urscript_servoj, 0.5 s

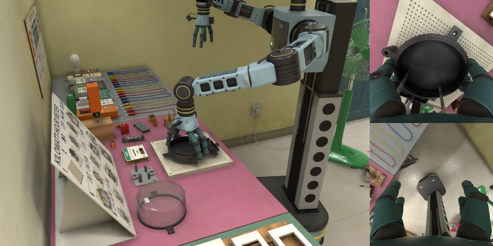R joints 101 63 -80 115 -77 106 -5, 411 -247 270, 0 0 -100, -51 -86 0, 112, tips 19 -66 131, 19 66 131, -19 66 131, -19 -66 131. L joints 81 54 -97 71 -90 76 -27, 541 387 42, -1 0 -100, 72 -69 -1, 112, tips 19 71 127, 19 -73 127, -19 -73 127, -19 72 127. Torso joints 683. Base. Camera 602 1327 612, -5 -89 -45, -100 7 -1
servoj([1.7551, 1.1013, -1.3905, 2.0100, -1.3424, 1.8446, -0.0830]) # right
rq_move(0) # right
set_thumb([0.019, -0.066, 0.131]) # right
set_index([0.019, 0.066, 0.131]) # right
set_middle([-0.019, 0.066, 0.131]) # right
set_ring([-0.019, -0.066, 0.131]) # right
servoj([1.4181, 0.9503, -1.6855, 1.2319, -1.5752, 1.3202, -0.4749]) # left
rq_move(0) # left
set_thumb([0.019, 0.071, 0.127]) # left
set_index([0.019, -0.073, 0.127]) # left
set_middle([-0.019, -0.073, 0.127]) # left
set_ring([-0.019, 0.072, 0.127]) # left
set_torso([0.683])
set_base([0.000, 0.000, 0.0000])

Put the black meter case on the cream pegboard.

servoj([1.4002, 0.9386, -1.6877, 1.2146, -1.5765, 1.3022, -0.4751]) # left
set_thumb([0.017, 0.036, 0.134]) # left
set_index([0.020, -0.015, 0.132]) # left
set_middle([-0.018, -0.015, 0.132]) # left
set_ring([-0.018, 0.016, 0.132]) # left
